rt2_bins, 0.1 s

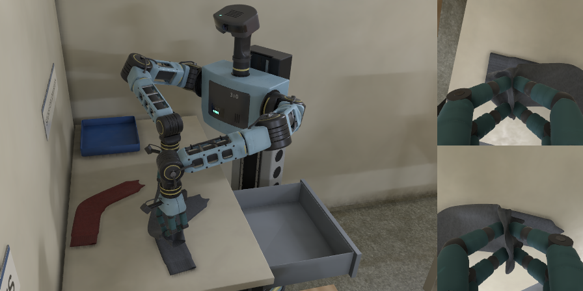R 433 26 925, 1 0 -100, -93 -36 -1, 0, tips 19 -11 127, 19 5 126, -19 8 127, -19 -8 128. L 591 204 924, 0 0 -100, -21 -98 0, 0, tips 19 10 128, 19 -6 127, -19 -5 127, -19 8 128. Base. Camera 1221 911 1741, -66 -57 -49, -67 75 3

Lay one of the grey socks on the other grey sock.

0 117 130 128 129 129 117 255 128 128 128 128 128 128 128 128 128 128 128 128 127 122 128 127 127 116 255 128 128 128 128 128 128 128 128 128 128 128 128 128 128 128
